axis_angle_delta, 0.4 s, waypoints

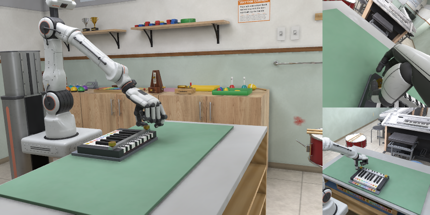R 564 29 59, 6 0 -100, 100 0 6, 17, tips 25 39 155, 25 93 156, 9 62 105, -14 57 93, -30 55 84. Base. Camera 1200 -1174 387, -43 89 -17, 90 43 -4

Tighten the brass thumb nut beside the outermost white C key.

position: -1.4 -1.3 0.0; rotation: 0.58 0.04 -0.81 0.5; gripper: 1.4; thumb: 0.0 0.2 -0.1; index: -0.1 -0.1 0.0; middle: 0.0 0.0 -0.1; ring: 0.0 0.0 0.0; little: 0.0 0.1 -0.2
base: 0.0 0.0 0.0
